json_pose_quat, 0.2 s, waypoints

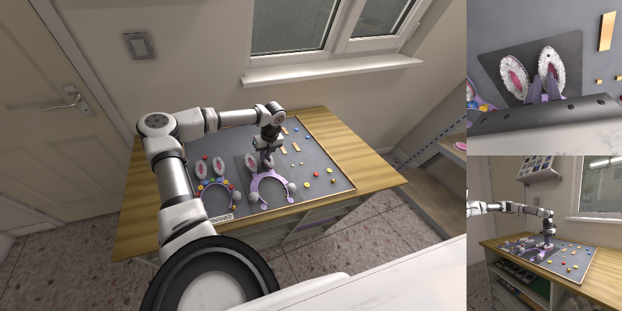R 664 -276 44, 0 1 -100, -1 -100 -1, 12. Base. Camera 245 -21 598, 63 -17 -75, -26 -96 0
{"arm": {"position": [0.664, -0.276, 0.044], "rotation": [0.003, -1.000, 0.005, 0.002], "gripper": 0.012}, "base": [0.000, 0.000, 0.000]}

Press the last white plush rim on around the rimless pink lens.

{"arm": {"position": [0.664, -0.276, 0.037], "gripper": 0.008}}
